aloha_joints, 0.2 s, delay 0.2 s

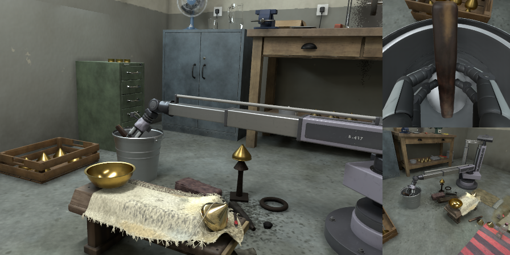R joints 52 310 310 19 -58 56, 860 -931 211, 55 -25 -80, -41 -91 0, 29, tips 19 -22 146, 18 23 146, -18 23 146, -18 -23 146. Torso joints 78. Camera 1055 792 662, -29 -93 -21, -96 29 3
[0.911, 0.310, 0.310, 0.340, -1.008, 0.979, 0.23, 0.019, -0.022, 0.146, 0.018, 0.023, 0.146, -0.018, 0.023, 0.146, -0.018, -0.023, 0.146, 0.078]

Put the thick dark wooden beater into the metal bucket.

[0.913, 0.309, 0.309, 0.352, -0.994, 0.972, 0.11, 0.019, 0.002, 0.136, 0.018, -0.014, 0.127, -0.018, -0.015, 0.126, -0.018, 0.014, 0.127, 0.039]
